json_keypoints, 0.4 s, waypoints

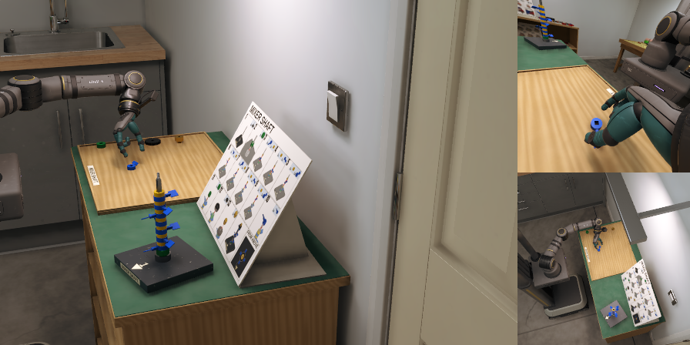R 488 115 59, 26 -43 -86, -86 -51 0, 32, tips 13 9 105, 13 70 105, 5 37 62. Base. Camera 212 -1771 760, 30 87 -38, 94 -33 0
{"arm": {"points": [457.1, 166.6, 163.1, 510.2, 127.9, 59.4, 465.9, 101.5, 59.4], "thumb": [13.0, 9.0, 104.7], "index": [13.2, 69.8, 105.5], "middle": [5.1, 36.6, 62.1]}, "base": [0.0, 0.0, 0.000]}

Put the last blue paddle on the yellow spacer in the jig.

{"arm": {"points": [444.2, 155.8, 132.6, 494.2, 115.3, 28.9, 455.9, 92.5, 28.9], "thumb": [13.1, 15.1, 104.7], "index": [13.2, 62.0, 105.5], "middle": [5.1, 36.7, 62.2]}, "base": [0.1, 0.1, 0.000]}
